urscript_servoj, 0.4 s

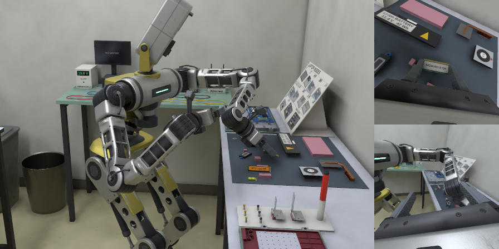R joints 34 24 -6 110 -62 88 -62, 367 -81 1009, -22 97 -8, 90 23 36, 110. L joints 97 16 -109 97 -123 104 128, 519 138 846, 51 56 -65, 74 -67 0, 63. Torso joints 282. Base. Camera 1055 -1197 1415, -54 78 -32, 82 57 2
servoj([0.5970, 0.4255, -0.1066, 1.9247, -1.0818, 1.5411, -1.0828]) # right
rq_move(0) # right
servoj([1.7014, 0.2807, -1.8997, 1.6880, -2.1514, 1.8106, 2.2334]) # left
rq_move(110) # left
set_torso([0.282])
set_base([0.000, 0.000, 0.0000])

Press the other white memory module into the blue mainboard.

servoj([0.5963, 0.4251, -0.1075, 1.9247, -1.0830, 1.5409, -1.0834]) # right
servoj([1.7960, 0.4002, -1.9859, 1.8628, -2.1232, 1.7628, 2.2757]) # left
rq_move(119) # left
set_base([0.000, 0.000, -0.0004])
